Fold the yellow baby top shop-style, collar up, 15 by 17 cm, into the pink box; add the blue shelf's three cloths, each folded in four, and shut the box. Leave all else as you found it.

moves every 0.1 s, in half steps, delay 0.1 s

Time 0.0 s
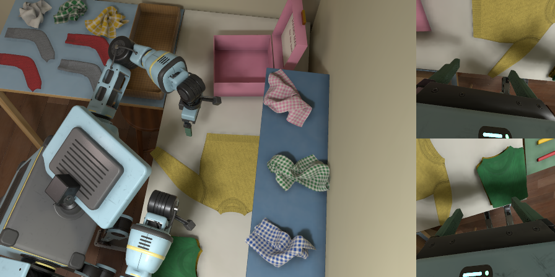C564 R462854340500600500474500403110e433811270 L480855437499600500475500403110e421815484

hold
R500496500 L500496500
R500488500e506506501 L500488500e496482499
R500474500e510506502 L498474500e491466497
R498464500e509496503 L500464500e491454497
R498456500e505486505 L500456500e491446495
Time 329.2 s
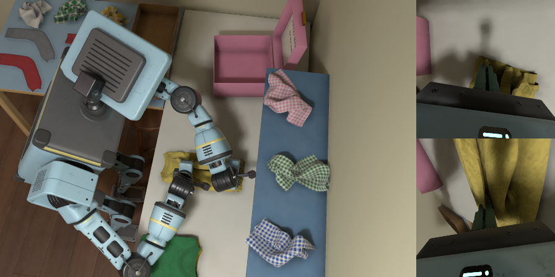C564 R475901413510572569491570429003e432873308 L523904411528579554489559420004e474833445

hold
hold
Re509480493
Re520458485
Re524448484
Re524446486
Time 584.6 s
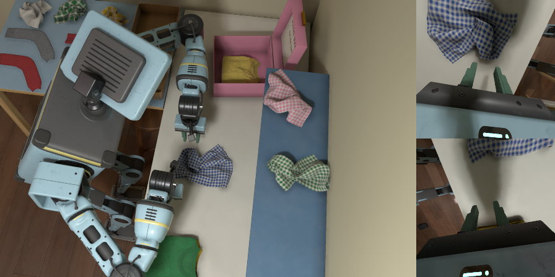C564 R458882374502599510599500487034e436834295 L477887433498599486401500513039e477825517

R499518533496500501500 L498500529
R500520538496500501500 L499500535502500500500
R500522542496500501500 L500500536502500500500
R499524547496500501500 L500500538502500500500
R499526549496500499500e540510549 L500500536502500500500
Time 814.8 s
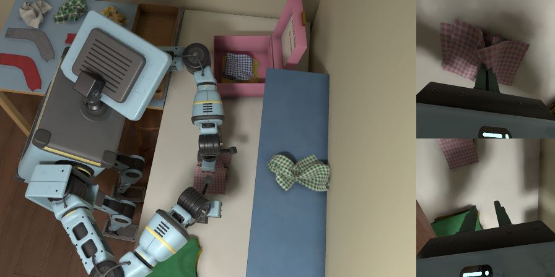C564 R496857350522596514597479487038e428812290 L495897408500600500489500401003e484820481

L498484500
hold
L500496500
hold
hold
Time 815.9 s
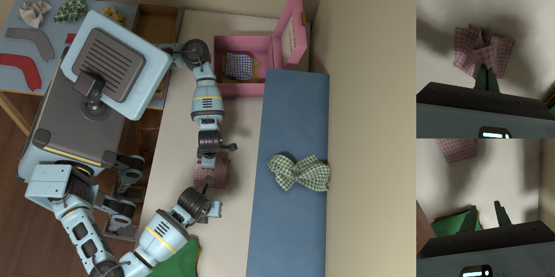C564 R496857350522596514597480487038e428812290 L495890408500600500488500401003e483816483

L500464502
Re500500500 L500464502e496476501
L500464502
L500464502
L501468504
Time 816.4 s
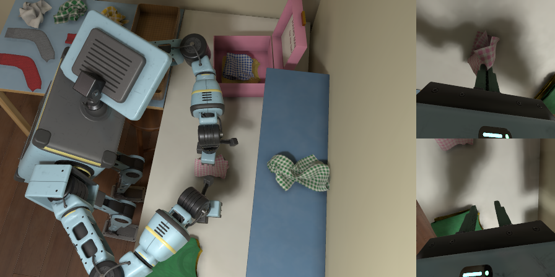C564 R496857350522596514597480487038e428812290 L495880409500600500488500401003e482811484

L503470510
L507472517502498500500
L510472529
L514472540500496500500
L516472552
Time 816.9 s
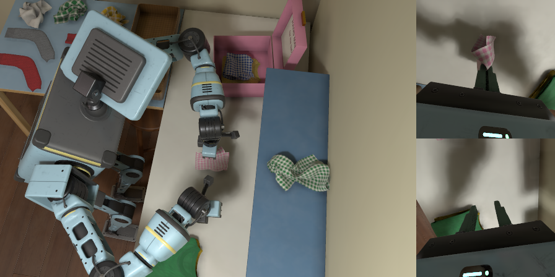C564 R496857350522596514597480487038e428812290 L497872414500600500490500401003e481807490

L519472558e490484552
L521474559500498502500e488482550
L521476557
L518478554500498500500
L516480550500498500500
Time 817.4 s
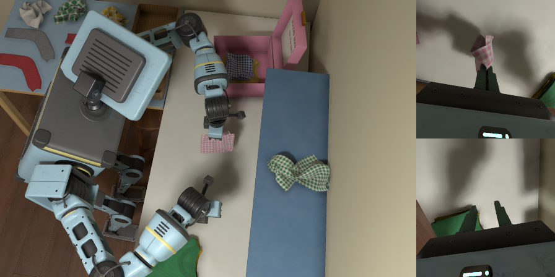C564 R496857350522596514597480487038e428812290 L502866428500600500491500400003e479804501

L515484542502498500500
L511488531502498500500
L506494515500498500500
hold
hold
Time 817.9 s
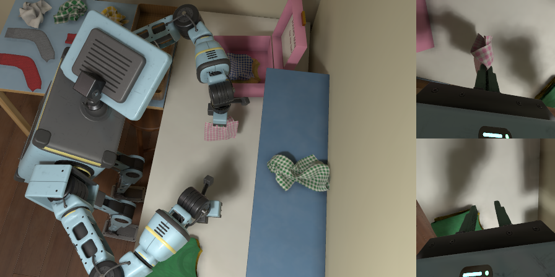C564 R496857350522596514597480487038e428812290 L505862437500600500493500400003e477804509

hold
hold
hold
hold
hold
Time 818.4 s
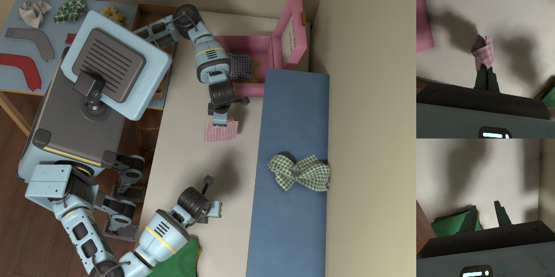C564 R496857350522596514597480487038e428812290 L505862437500600500493500400003e477804509

hold
hold
hold
hold
hold
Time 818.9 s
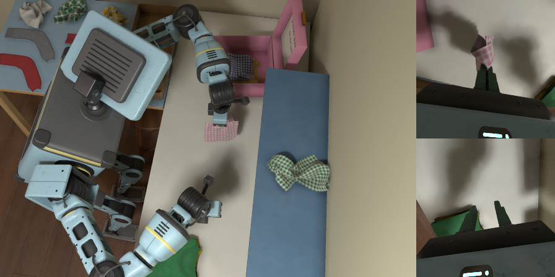C564 R496857350522596514597480487038e428812290 L505862437500600500493500400003e477804509

hold
hold
hold
hold
hold
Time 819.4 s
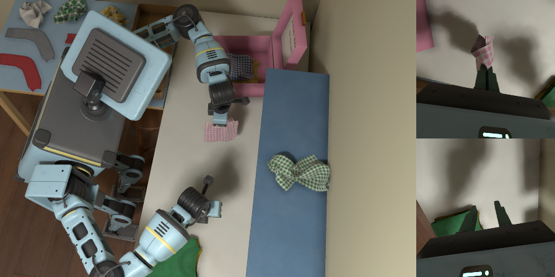C564 R496857350522596514597480487038e428812290 L505862437500600500493500400003e477804509

hold
hold
hold
L507488519
L514474538500498500500
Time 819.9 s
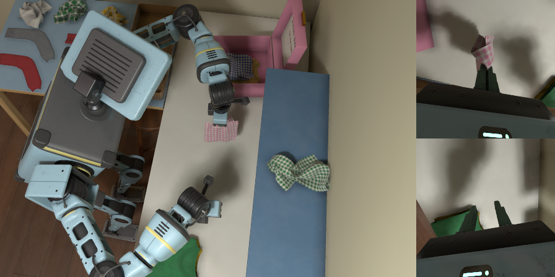C564 R496857350522596514597480487038e428812290 L505861439500600500493500400003e476804510

L518462554500496500500
L519458560500496500500e479484538
L522454565e476482540
L525454571500498500500
L526456575500496500500
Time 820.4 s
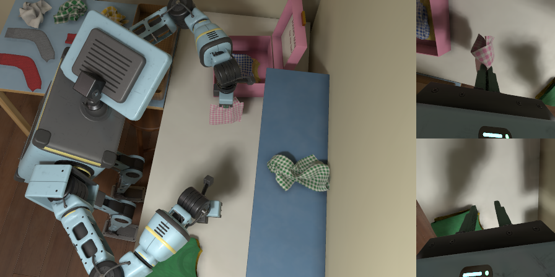C564 R496857350522596514597480487038e428812290 L511851453500600500496500400003e472801518

L524462577
L520472578500498500500
L518482578500498500500e476500538
L516490578502498500500
L514496581502498500500
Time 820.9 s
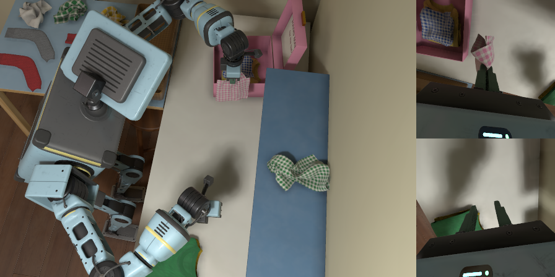C564 R496857350522596514597479487038e428812290 L516843474500600499498499400003e465801529

L515500587
L514502593
L515502597e471510537
L515500599e473508533
L515500599e476510528
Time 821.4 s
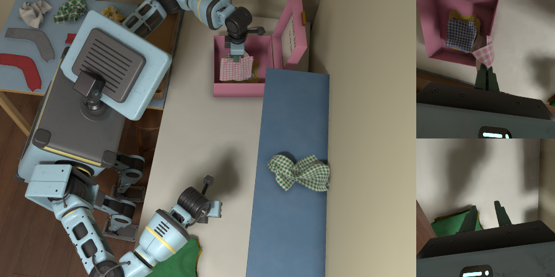C564 R496857350522596514597479487038e428812290 L521843502500600500499500400003e457804541

L515502597e479510523
L514500593500498500500
L514500589
L512504581
L511502571
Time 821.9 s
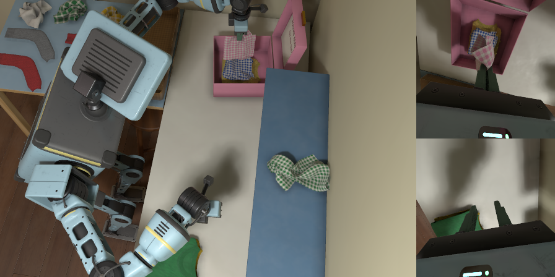C564 R496857350522596514597479487038e428812290 L524844526500600500500500400003e452808547

L509502559
L508504549
L506514538
L505524530
L502534526e495506507
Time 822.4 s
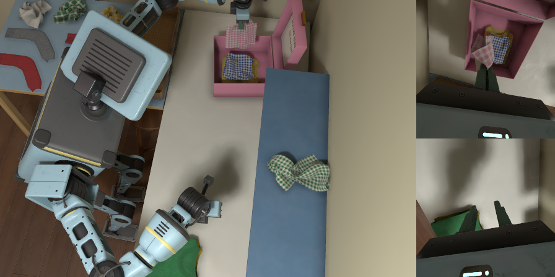C564 R496857350522596514597480487038e428812290 L526847539500600500500500400003e451810548

Re500494502 L500542524
L499538518
L500532512
L499520506
L500506502
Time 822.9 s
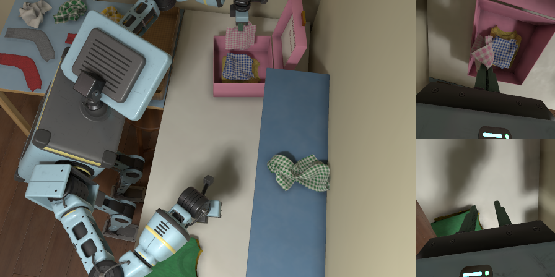C564 R496857351522596514597480487038e428811290 L526855543500600500500500400003e450812550

hold
hold
hold
hold
hold
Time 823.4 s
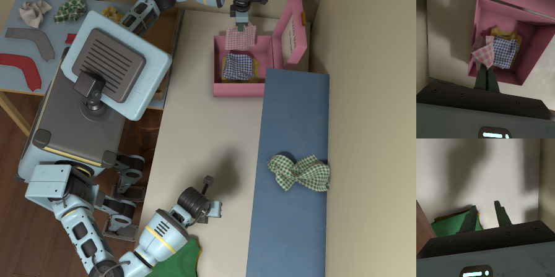C564 R496857350522596514597480487038e428811290 L526856543500600500500500400003e450812550

hold
hold
hold
hold
hold
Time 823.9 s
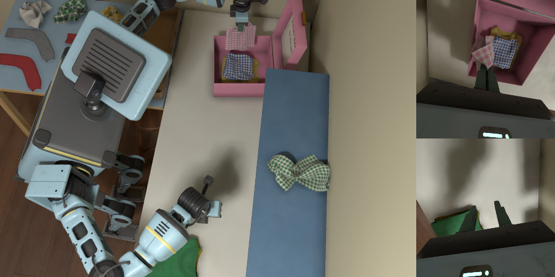C564 R496857350522596514597480487038e428811290 L526855543500600500500500400003e450812550

hold
hold
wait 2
L499512504
L499524506
L497534507
